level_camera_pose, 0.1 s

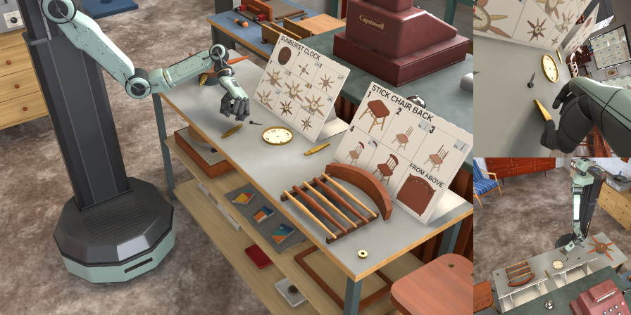R -75 1061 1678, -30 88 -37, 77 -1 -63, 16, tips 23 31 129, 23 81 131, 8 52 90, -13 49 80. Base. Camera 1105, -3 60 80, 100 5 0
R481765669470588463577499437016t500500500i500500500m500500500r500500500 B500500500

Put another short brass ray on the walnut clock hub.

R480766661469586460576498435016t500499500
